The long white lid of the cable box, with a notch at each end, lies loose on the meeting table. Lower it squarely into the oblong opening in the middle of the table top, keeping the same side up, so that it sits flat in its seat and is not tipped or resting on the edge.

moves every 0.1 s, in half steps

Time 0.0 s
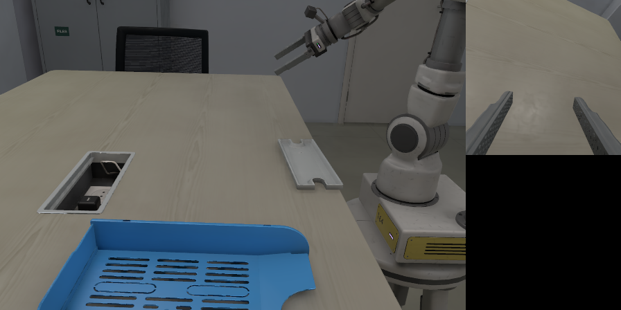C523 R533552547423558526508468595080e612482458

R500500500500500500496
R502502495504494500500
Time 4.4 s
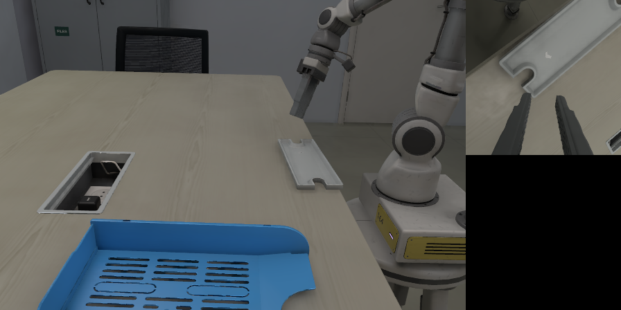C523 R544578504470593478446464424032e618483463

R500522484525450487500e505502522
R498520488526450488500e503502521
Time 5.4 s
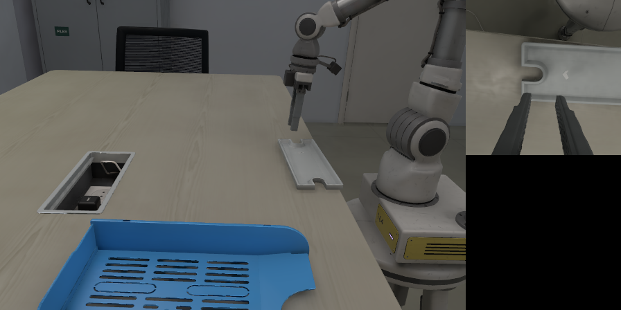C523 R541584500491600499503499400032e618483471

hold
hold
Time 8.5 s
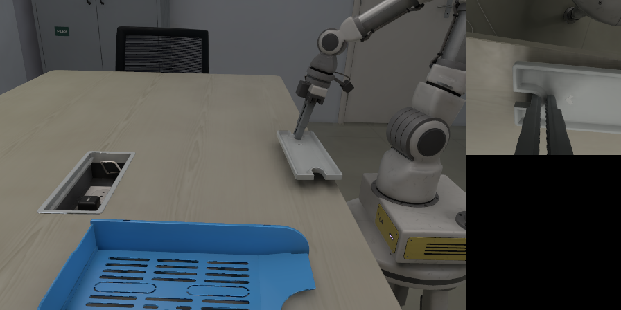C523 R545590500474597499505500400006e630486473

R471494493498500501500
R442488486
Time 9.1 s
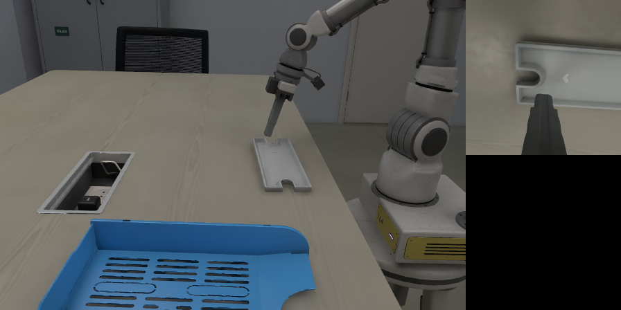C523 R522587495474596499504500400000e610483471

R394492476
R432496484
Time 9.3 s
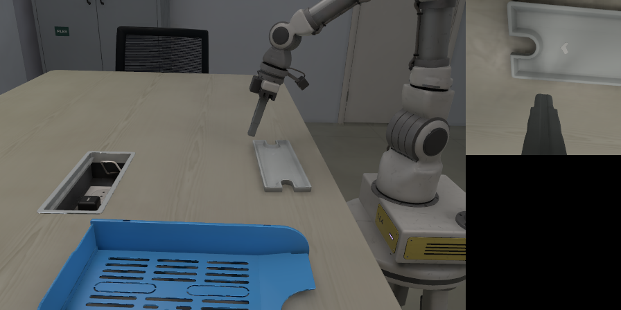C523 R512587492473596498504499400000e600482467

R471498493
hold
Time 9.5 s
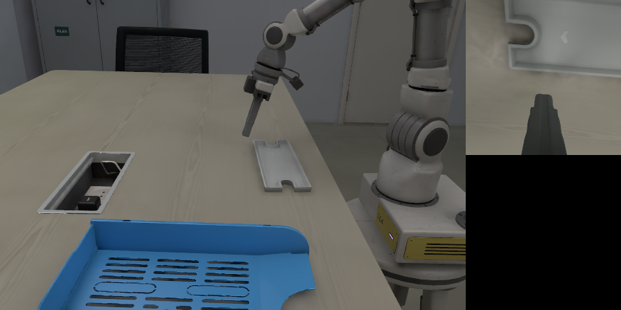C523 R510587492472596498504499400000e597483466

hold
R521496505501500502526
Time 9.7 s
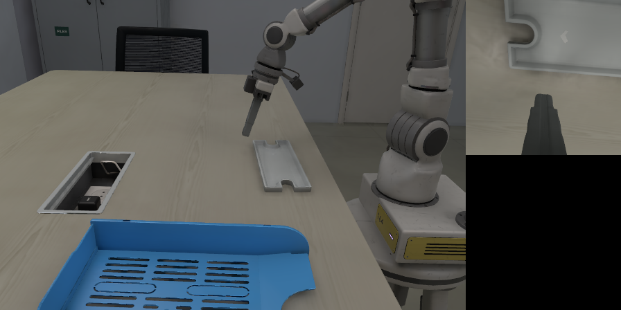C523 R510586492472596498504499400000e597482466

R543490508500500504500
R567488514500498504500
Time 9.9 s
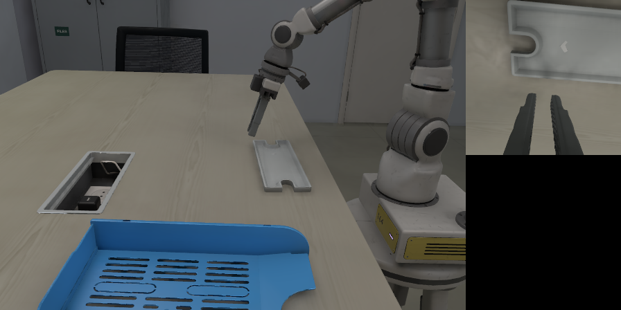C523 R515585493470595498504499400025e602482468

R575492516501498506500
R575498516501498506500
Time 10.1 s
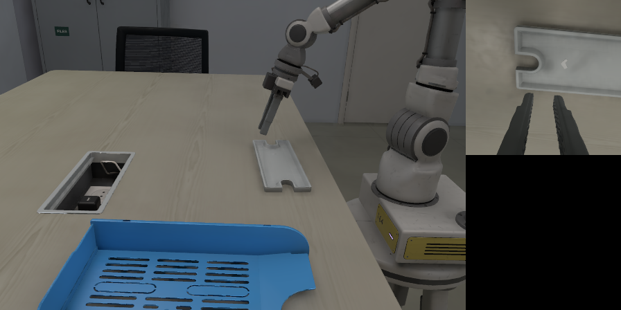C523 R523585495468595498505500400026e612483471

R567504514
R547512511499500503500
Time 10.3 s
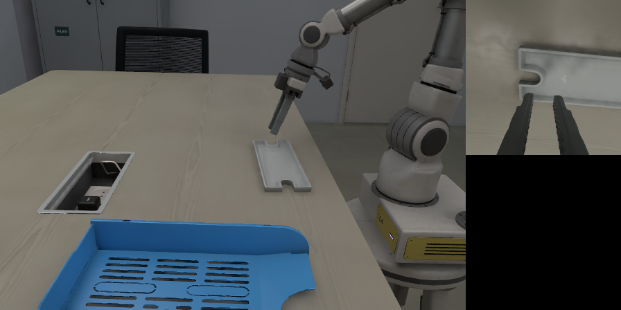C523 R529585496467594498505500400026e620484473

R530518509501500502500
R514514504501500502500
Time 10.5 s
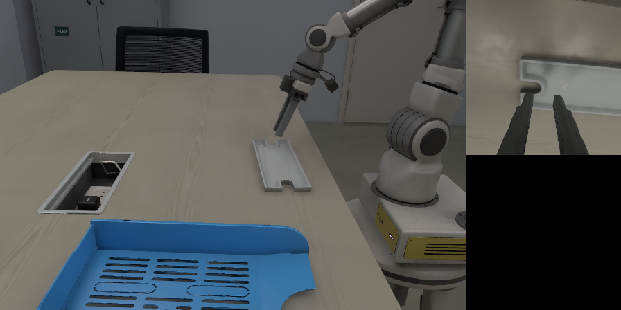C523 R531587497466594498505500400026e623485474

hold
hold
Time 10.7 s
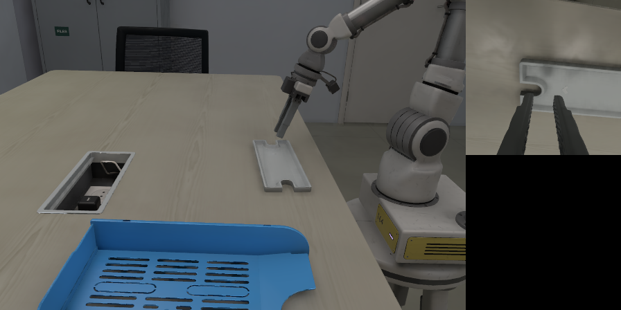C523 R532587497466594498505500400026e624485474

hold
R494508501
R487516500
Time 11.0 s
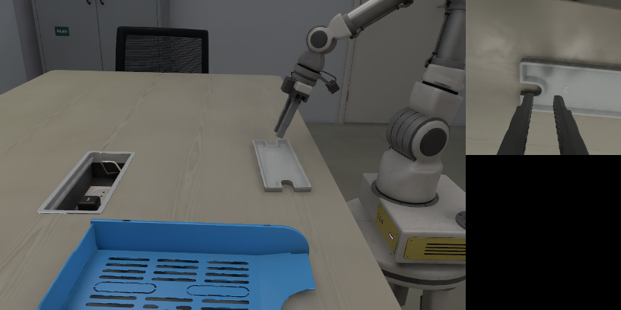C523 R531588497466594498505500400026e623485474

R482524501
R484526500
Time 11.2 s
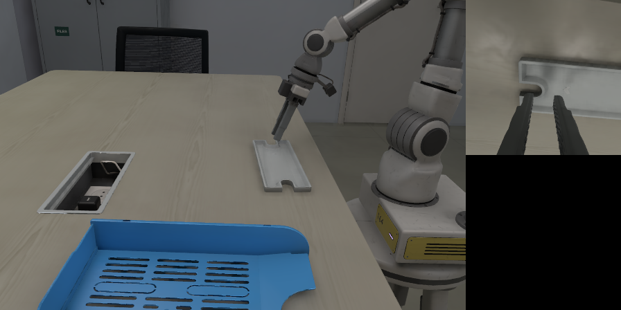C523 R530590497466594498505500400026e619484473

R491526500
R496522500
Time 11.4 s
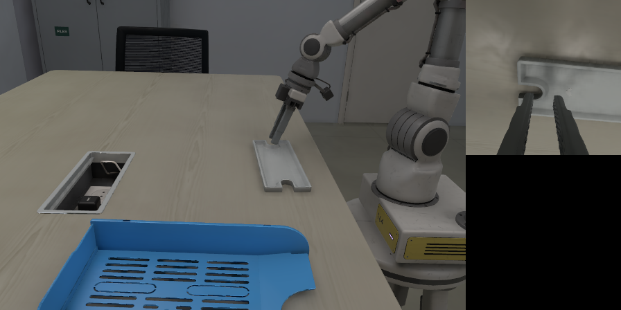C523 R529593497466594498505500400026e616483473

R497518499
R499516498
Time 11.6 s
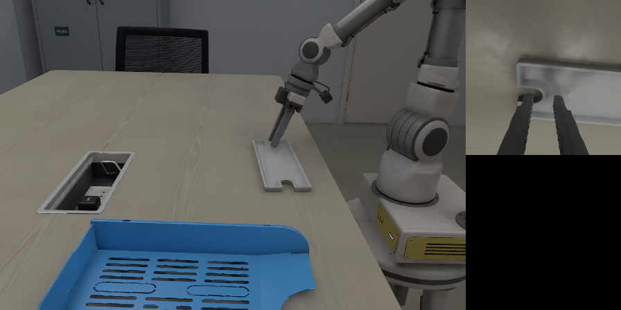C523 R528594497466594498505500400026e614483473

R500512500
R500508500
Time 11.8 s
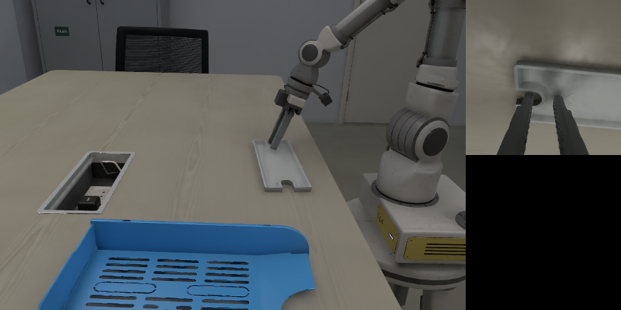C523 R528596497466594499505500400026e612483473

R500504500
R500502500
